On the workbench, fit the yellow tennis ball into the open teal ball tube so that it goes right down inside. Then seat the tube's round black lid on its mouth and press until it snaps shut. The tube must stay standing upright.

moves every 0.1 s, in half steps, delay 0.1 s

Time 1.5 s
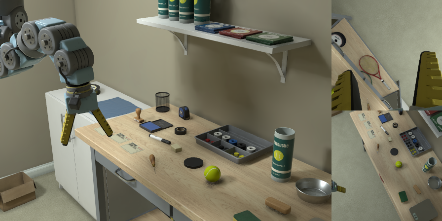C522 R449627511508600496405506469092e400576547

hold
B502500503
B508500512
B515500523
B523499535
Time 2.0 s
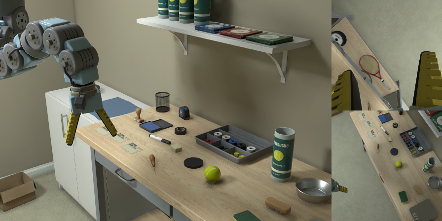C522 R454627512508600496406506467092e403576547

B529498545
B535497554
B540495562
B544493568
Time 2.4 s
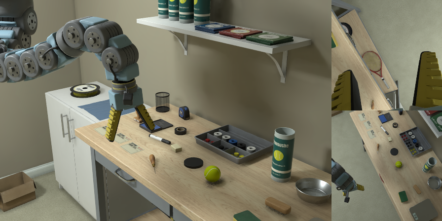C522 R488627521509600497413506451092e433576547

B547490572
B548487575
B547485576
B544482575
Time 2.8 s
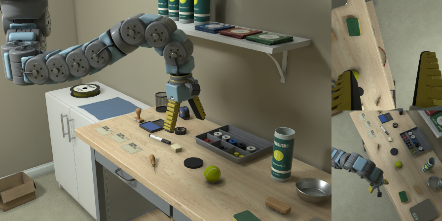C522 R522627537509600499424506435092e459576549

B540480573
B536481568
B532481562
B526482554
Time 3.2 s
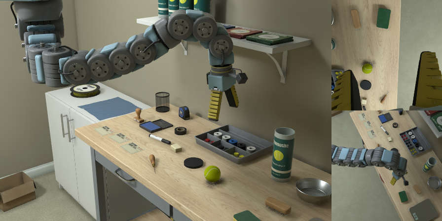C522 R553627561509600501442506419092e493576560

B520484545
B515487535
B510491524
B505495513
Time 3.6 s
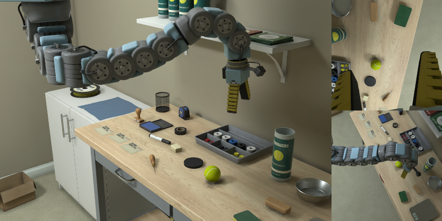C522 R563627574509600502451506413092e502576566

hold
hold
hold
hold
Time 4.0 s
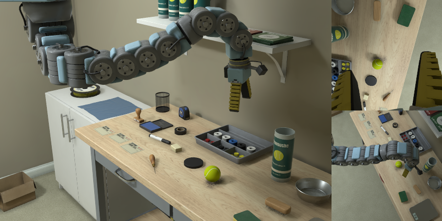C522 R564627575509600502452506412092e504576567

R517508514507500491500e501528510
R532516525514500483500e498554522
R536524529516500481500e502564528
R534528523514502481500e497564532
